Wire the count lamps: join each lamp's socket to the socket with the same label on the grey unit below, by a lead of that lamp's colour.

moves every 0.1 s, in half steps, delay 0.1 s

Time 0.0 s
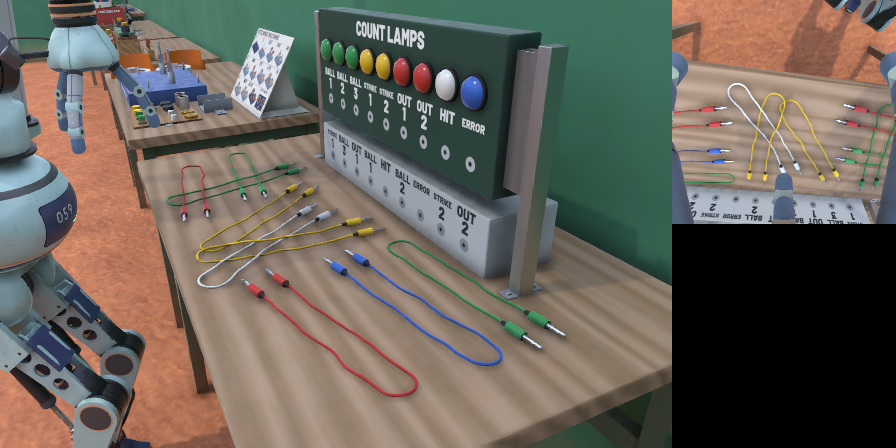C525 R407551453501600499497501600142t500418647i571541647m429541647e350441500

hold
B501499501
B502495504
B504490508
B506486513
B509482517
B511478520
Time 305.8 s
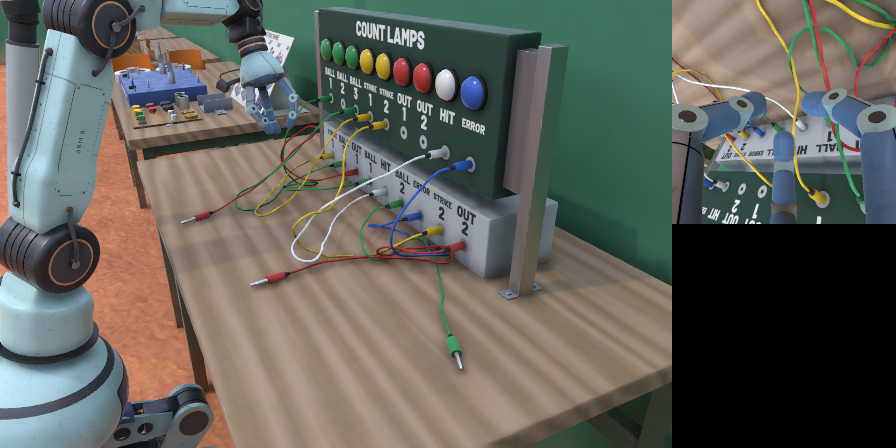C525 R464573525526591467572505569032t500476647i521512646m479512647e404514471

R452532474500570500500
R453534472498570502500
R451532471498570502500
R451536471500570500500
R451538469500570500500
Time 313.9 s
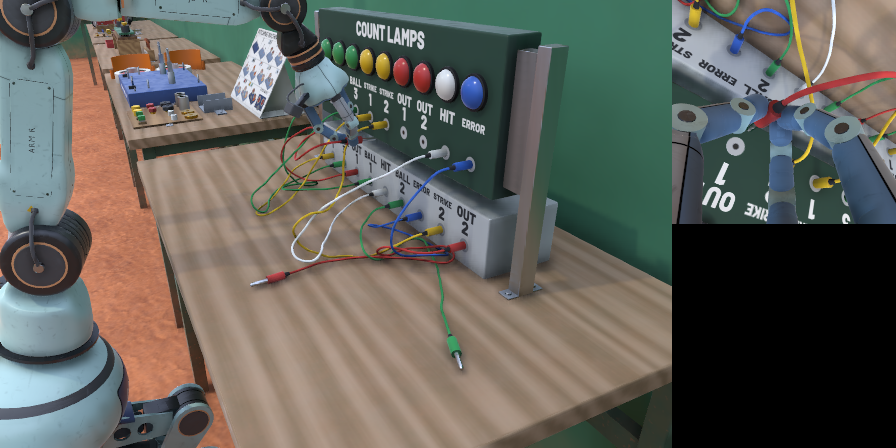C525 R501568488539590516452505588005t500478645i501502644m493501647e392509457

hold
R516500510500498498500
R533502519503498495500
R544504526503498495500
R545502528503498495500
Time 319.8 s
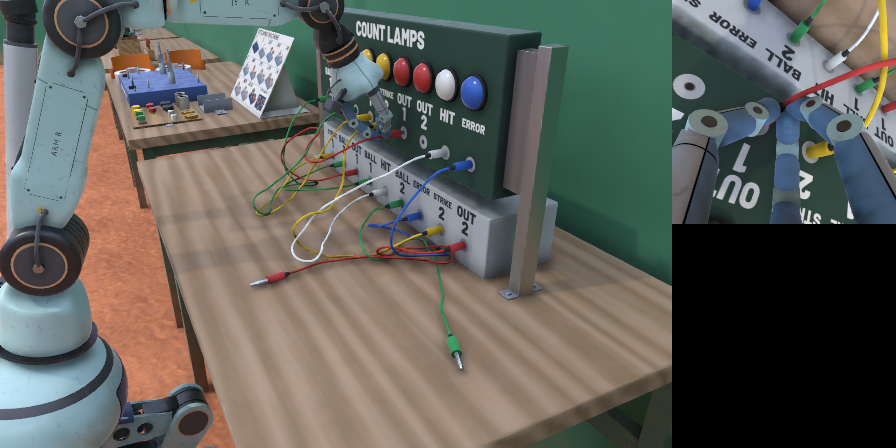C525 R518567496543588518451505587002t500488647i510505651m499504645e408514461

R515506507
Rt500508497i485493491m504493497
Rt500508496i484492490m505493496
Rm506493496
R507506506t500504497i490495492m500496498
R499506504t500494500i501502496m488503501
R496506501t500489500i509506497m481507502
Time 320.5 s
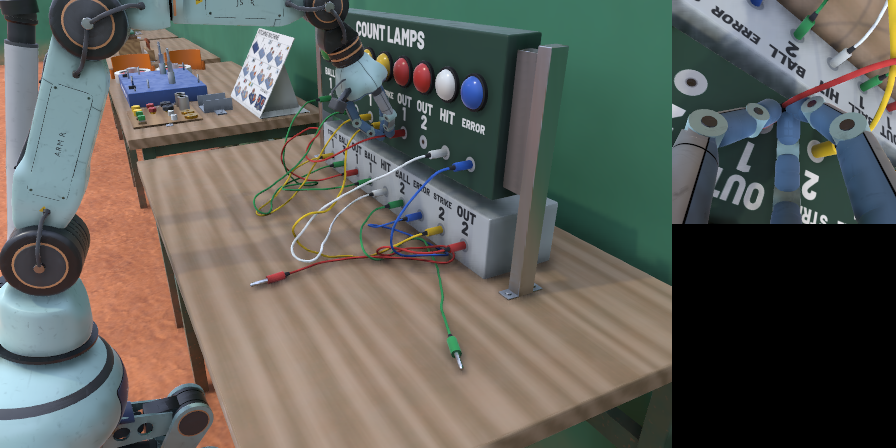C525 R519567496543588518452506587002t500488646i510505649m500504644e409514461

R492502498t500488501i511508499m481508503
R482492490t500489501i510506500m486506502
R471478484t500496500i505503500
R458464469500504500500m498501500
R455456454500512500500t500502500
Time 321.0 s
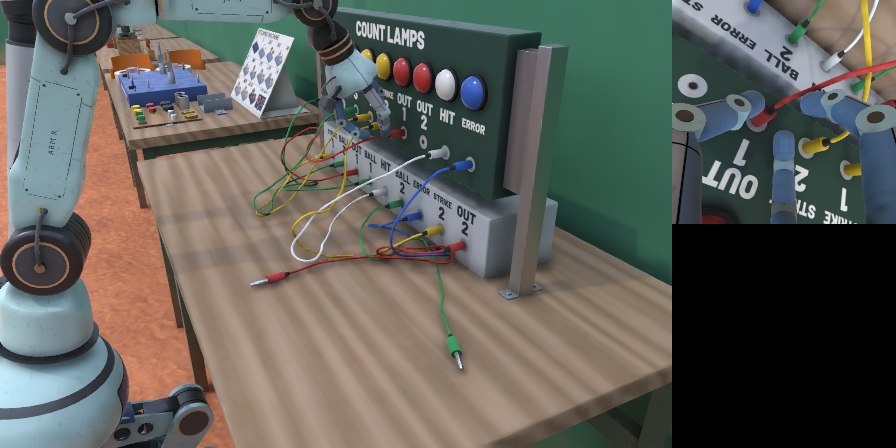C525 R514564494543588519452505587032t500475647i520512646m480512647e404512460

R473466441500534502500
R498482430500554502500
R516496424498558502500
R521506419498556502500
R526514416500552502500
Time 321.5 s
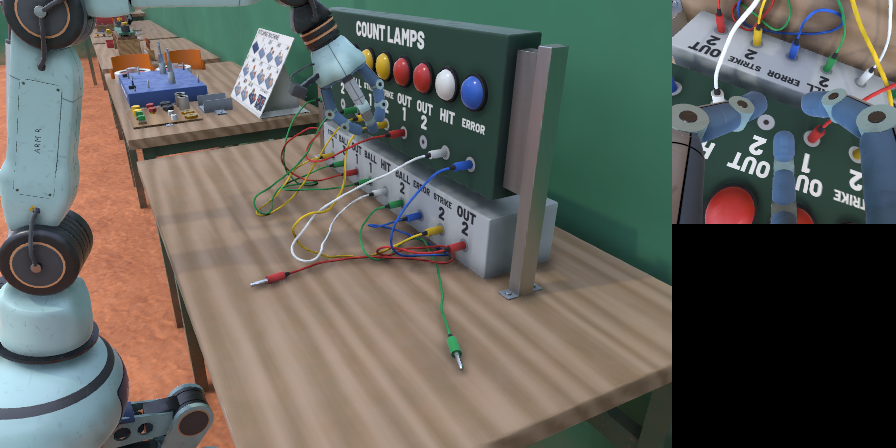C525 R511558475546589501489505599031t500477647i521512646m480512647e397510458

R527520410500550502500
R528526408498546502500
R526530407498544502500
R525532409498542500500
R527534410500542500500
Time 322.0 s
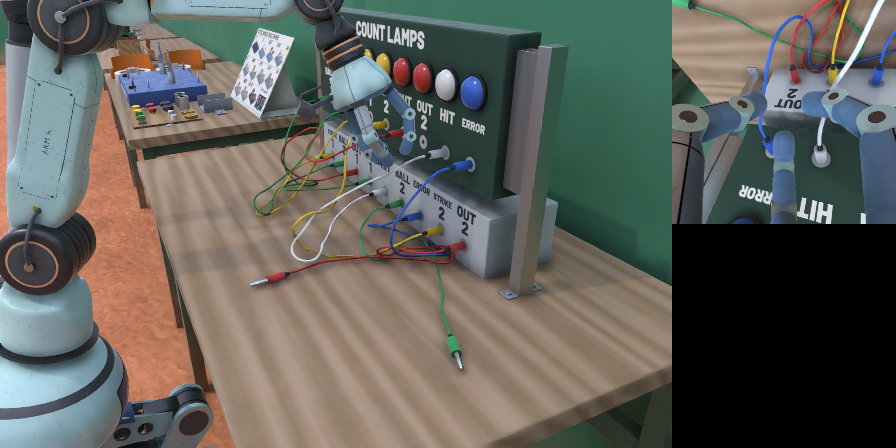C525 R518565450541589481533505594031t500477647i521512646m480512647e405512458

R528536408500542502500
R527540410500542502500
R527540412498542500500
R525542411498544500500
R524544417500546500500
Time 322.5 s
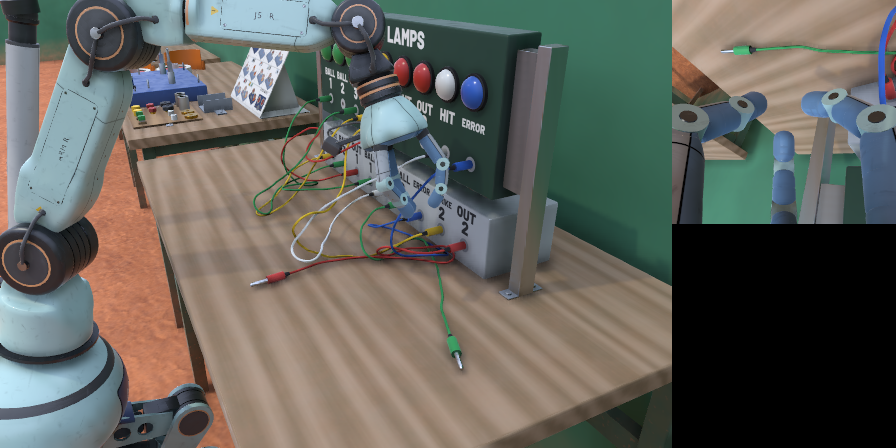C525 R525575424529590467567505574031t500477647i521512646m480512647e419518455

R525548419500548500500
R523550427500552500500
R522552433500556502500
R524556442500558502500
R526560452500556500500
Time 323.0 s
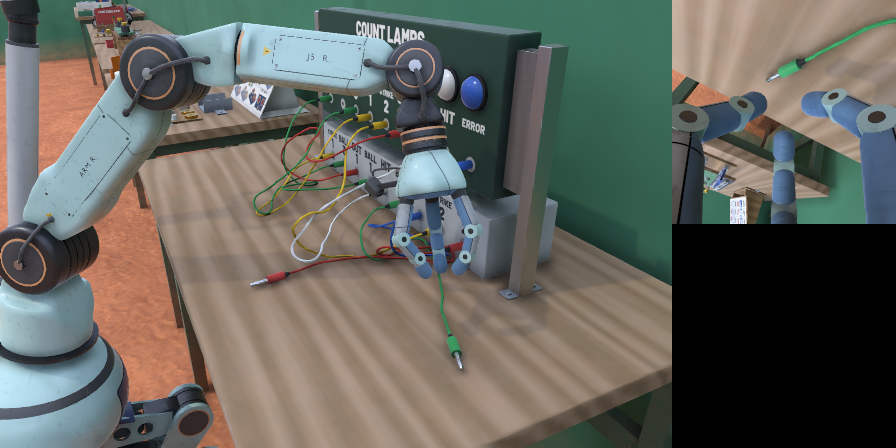C525 R531589404509591459594505533031t500477647i521512646m480512647e438530447

R526560473498538500500
R526560491498520500500
R524550503
R517534506
R507516504500500498500
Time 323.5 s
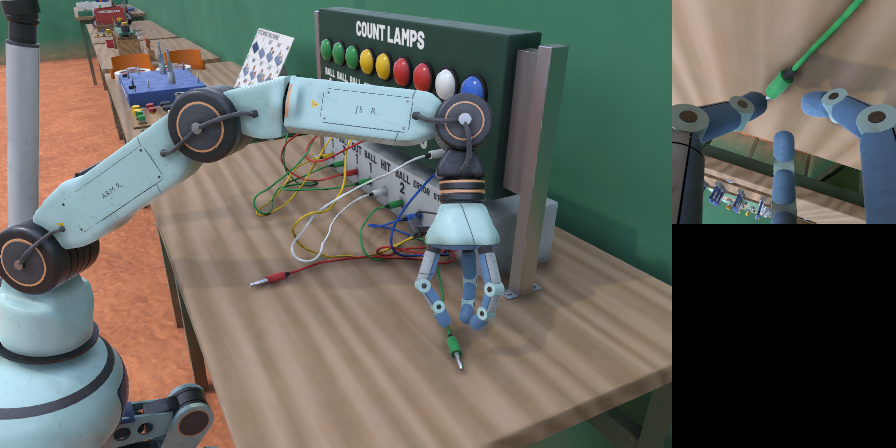C525 R537604399498590457599506508031t500477647i521512646m480512647e453548441

hold
R500500500500500500500
hold
hold
Rt500488500i491495500m507496500
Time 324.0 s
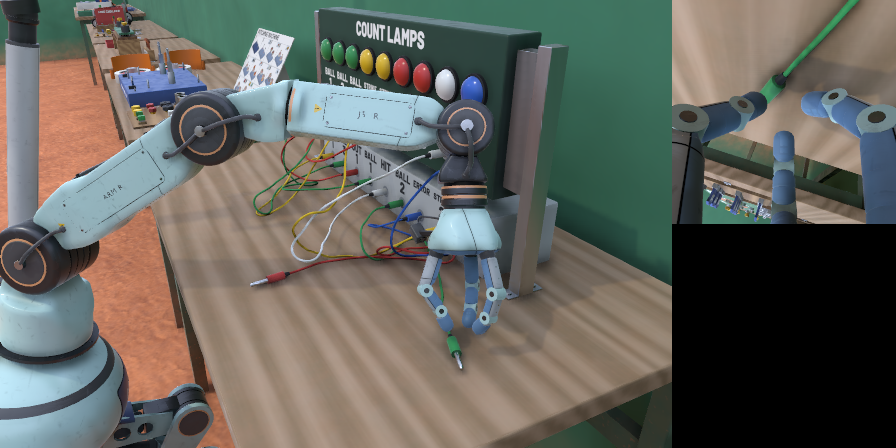C525 R538605399499591458600505508031t500477647i521512646m480512647e454549442

hold
hold
Rt500496500
hold
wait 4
R499510496500506500500
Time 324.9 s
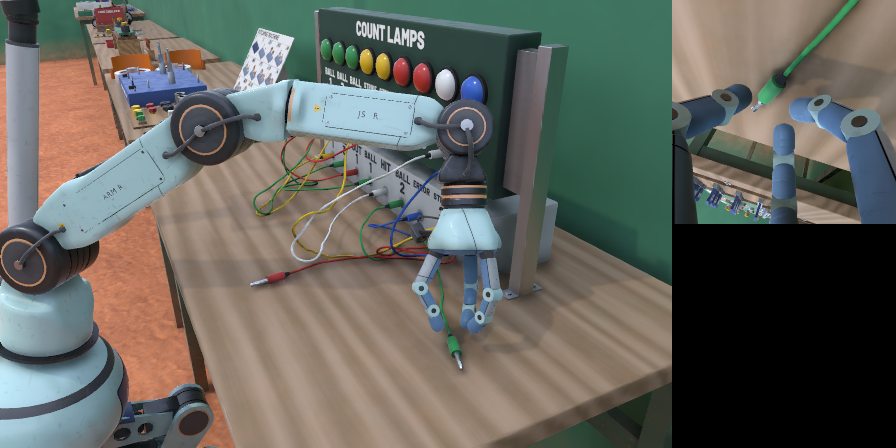C525 R538605399499591458600505508027t500464647i512507646m487508646e453549442

R498520491500510500500
R498526491500508500500
R498522498
R500516500
R500510500
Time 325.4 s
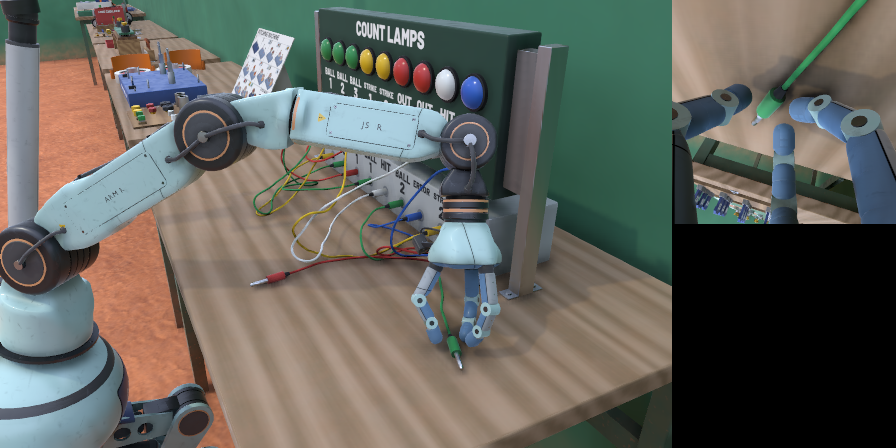C525 R538610398497591458600505503027t500464647i512507646m487508646e455551441

Ri501500501
R500504500i503501502
Ri505502504
Ri508503505
Rt500505500i498498501m504498500
R500506498i497498501
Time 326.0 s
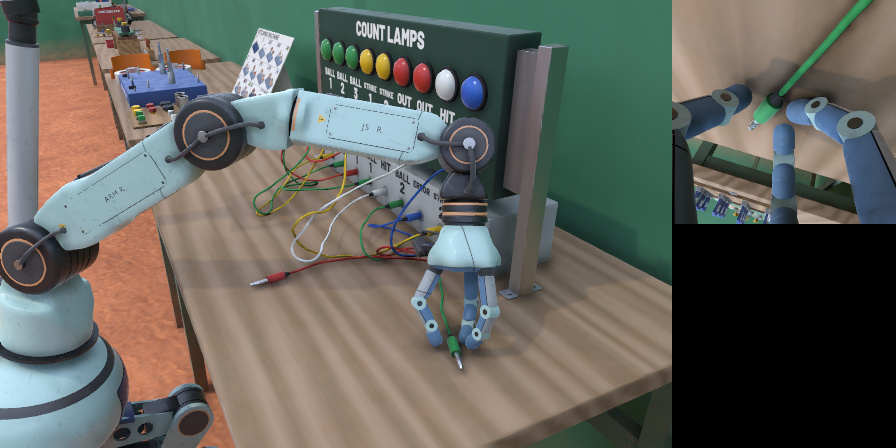C525 R538611398497591458600505503025t500464647i509506646m487508646e455551441

R501510496t500505500i496497500m504498500
R500510498t500505500i497498501m504497500
R498508498t500505500i499499501m504497500
Rt500506500m505497500
R500508498t500506500m507497499
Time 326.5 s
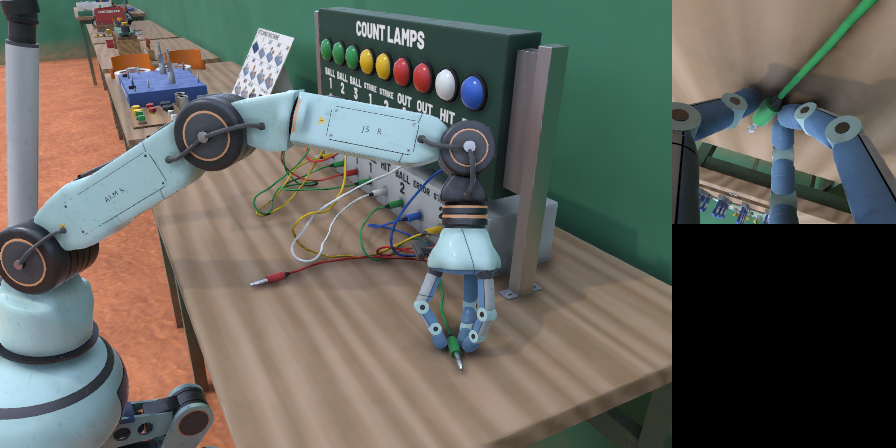C525 R538612398497590458600505503012t500472647i503502646m490505648e455551441

Rt500506500
Rt500507499
Rt500509496i493496495m513493492
Rt500524488i475486478m531483474
Rt500536477i463479458m543477452
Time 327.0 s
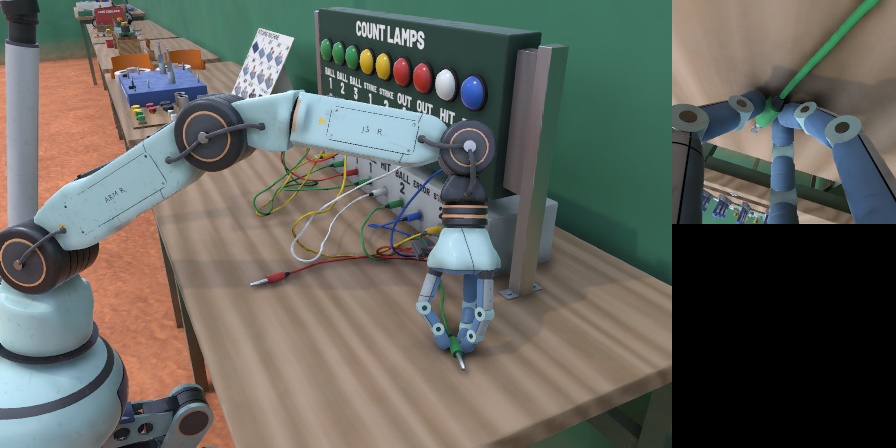C525 R537612398496590457600505503007t500476647i503501645m492503648e455551441

Rt500538473i461478450m544476445
R502504500t500537474i461478451m544477446
R498492498t500536475i462478452
R491480494i462478453
R471468484502496500500t500533478i464478456m543478450
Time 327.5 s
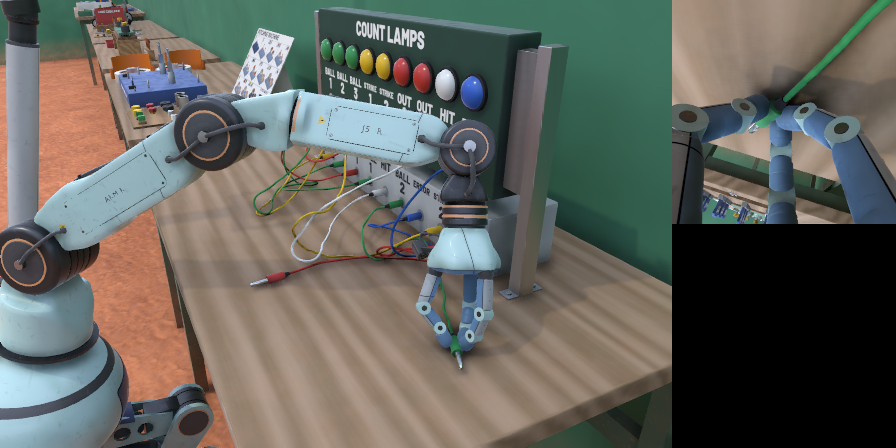C525 R537611397496591458600505503004t500479645i501501644m493501647e455551441

R450466473502494500500t500529483i468481465m539481460
R430474463502492500500t500525486i470482471m536482466
R416486460502490500500
R407490464502488500500t500528484i469481467m538481462
R405492474504486501500t500531481i465480461m541479456
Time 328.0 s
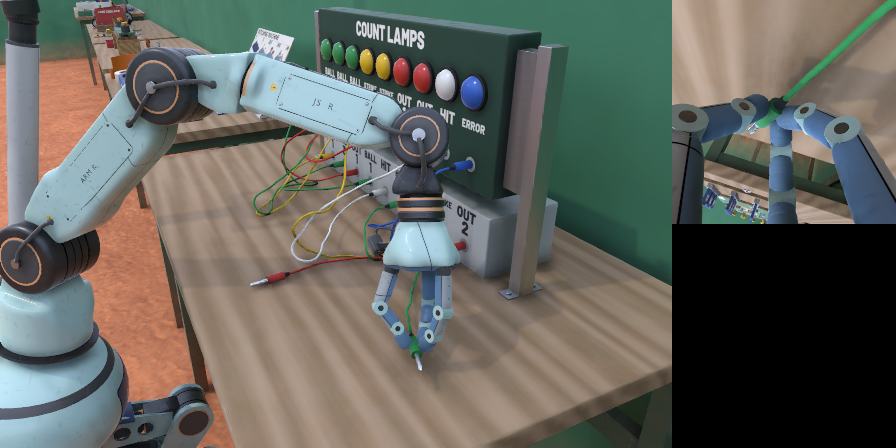C525 R520605389500591459599505510004t500479645i502501644m493501647e441534441

R402492488504484501500t500534478i463478455m543478450
R403488504504482501500t500535476i462477452m544477446
R412480529505480503500
R428474552505476503500
R454470574505474503500
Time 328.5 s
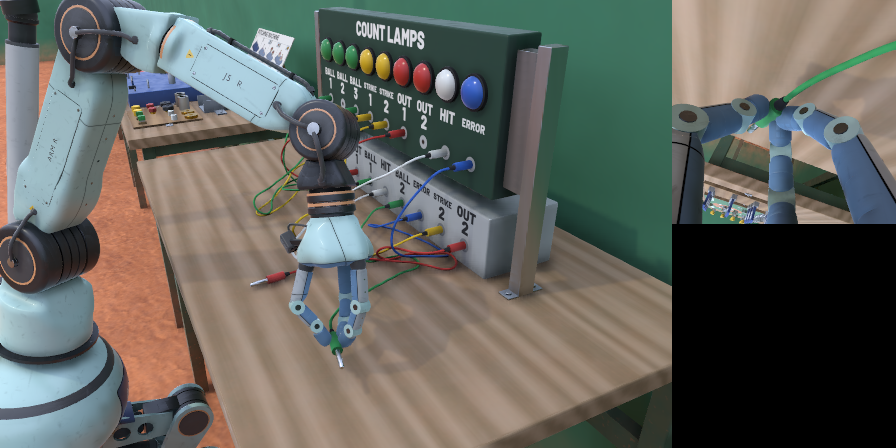C525 R495601390506593463596505528004t500479645i501501644m493501647e419517447

R478466587505476503500
R496464589505476505500
R503464591505476503500
R507464591507474504500
R509464592507474504500
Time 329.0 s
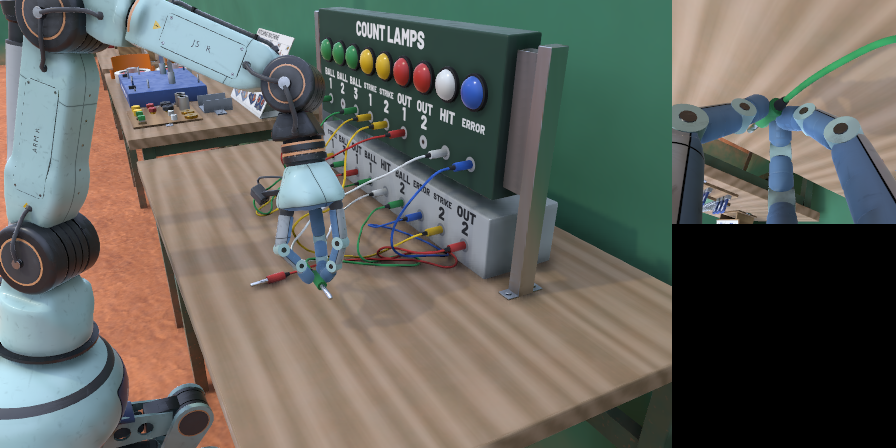C525 R491591414513594469586505550004t500479645i501501644m493501647e403511456

R510464590505472503500
R505464591503470505500
R502464590504468503500
R498466587505468503500
R491468584505466503500
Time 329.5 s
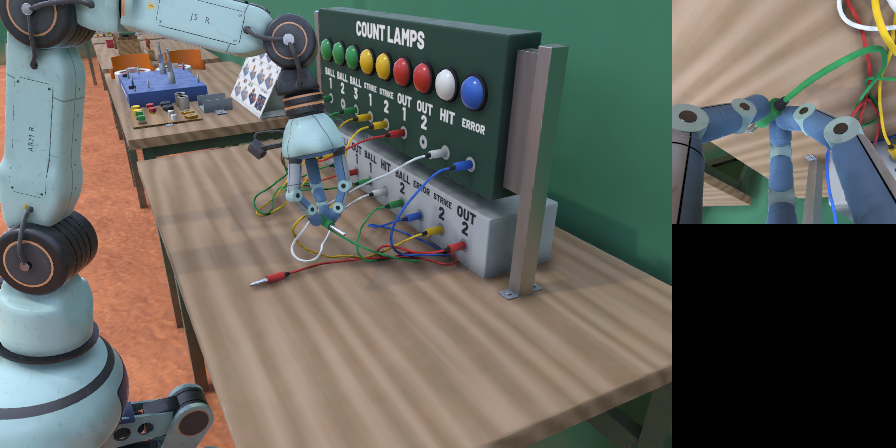C525 R492581440518595476568505573004t500479645i501501644m493501647e396510458

R487472581504466503500
R482474576502466502500
R477474573502466502500
R471476572502464500500
R467480569502464498500t500532480i465479459m542479453
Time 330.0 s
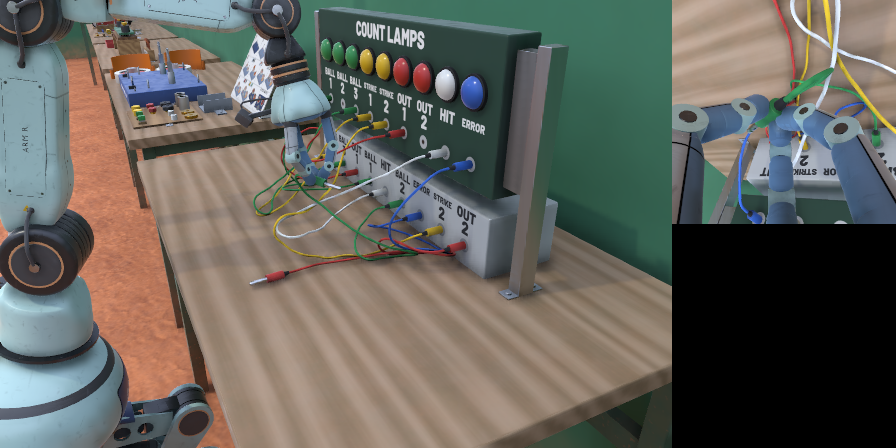C525 R487574461522596484541506591004t500479645i501501644m493501647e389508457

R464480566500466498500t500535476i463478452m544478446
R462482566500466498500t500532480i465479459m542479453
R460484565500466498500t500528484i469481467m539481462
R459486567501466496500i469481468
R457486569501466494500t500531481i466480462m541480456
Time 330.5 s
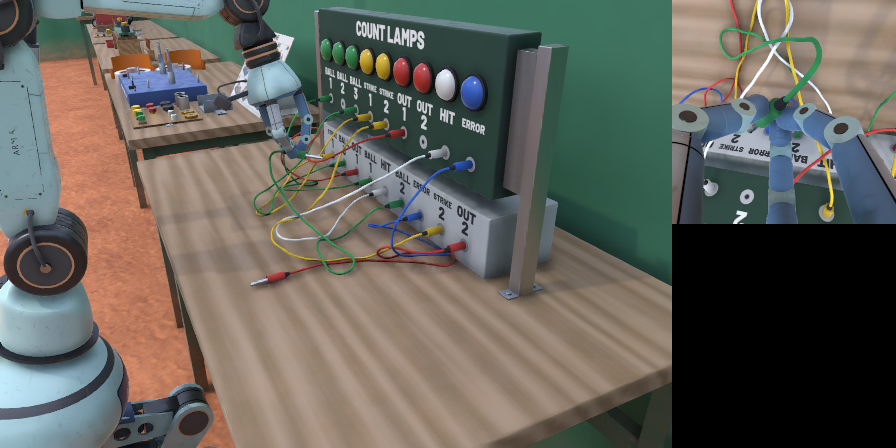C525 R477569480529595492509506599004t500479645i501501644m492501647e380507451

R459488571501466494500
R464490566501470494500t500527484i469481467m538481462
R470494557503474496500t500527485i469481468m538481463
R477496540503482496500t500526486i471482470m537482465
R486498528501488496500
